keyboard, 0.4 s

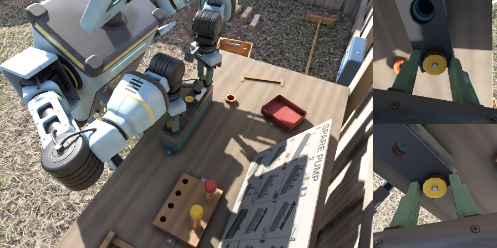R -52 656 550, 0 100 0, 49 0 -87, 38. L 60 657 761, 0 100 0, -57 0 82, 38. Base. Camera 784, -1 77 64, 100 1 0

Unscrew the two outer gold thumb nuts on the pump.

R> e48 L> e48
